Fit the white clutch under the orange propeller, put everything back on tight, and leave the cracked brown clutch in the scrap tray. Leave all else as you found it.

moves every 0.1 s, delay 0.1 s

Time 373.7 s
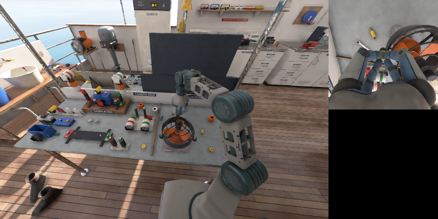C545 R525640382500600500448500414013t500484657i516500658m500516657r484500657e558566318 E509545

R500505500500464500500
R500509500500490500500
R500508500500523500500
R501504500500548500500t500499501
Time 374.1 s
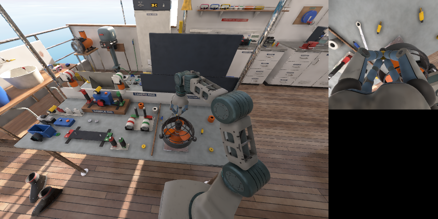C545 R525642382500600500499500400012t500485657i516500658m500516657r484500657e558568318 E509545

R501504500499560500500
R500504500499562500500
R501504499499562500500e501502500
R501504499499562500500t500498502
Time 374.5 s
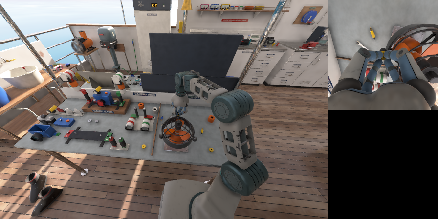C545 R525642382500600500430500429012t500485657i516500658m500516658r484500657e557567318 E509545

R501504499499562500500
R500504499499563500500t500497502
R500505499499563500500i501500500
R500505499499562500500
